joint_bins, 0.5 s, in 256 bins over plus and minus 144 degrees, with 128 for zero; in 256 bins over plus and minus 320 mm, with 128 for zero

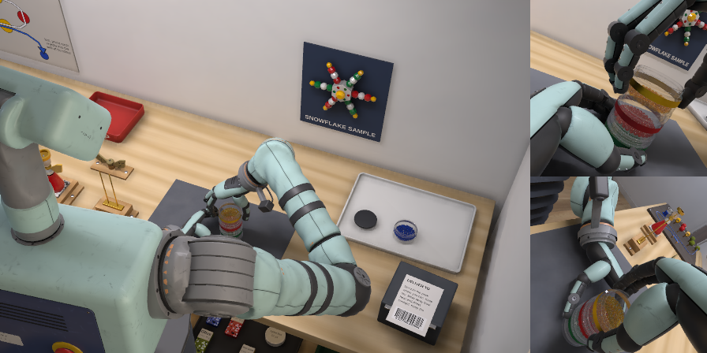R joints 31 41 -28 107 106 -97 -18, 402 -142 79, 0 -1 -100, -2 100 -1, 56, tips 13 5 104, 18 73 105, 4 74 105. L joints 14 4 -50 87 -26 -22 126, 405 -140 19, 18 -92 -34, -98 -19 -1, 43, tips 14 -12 104, 19 -67 105, 5 -68 105. Torso joints 279. Base. Camera -420 -426 1154, 65 16 -74, 23 -97 -1

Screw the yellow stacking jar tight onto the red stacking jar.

144 125 115 112 155 102 101 132 128 131 128 128 125 128 128 124 128 128 128 128 128 128 128 128 87 128 128 128 128 128 128 128 128 128 128 128 128 128
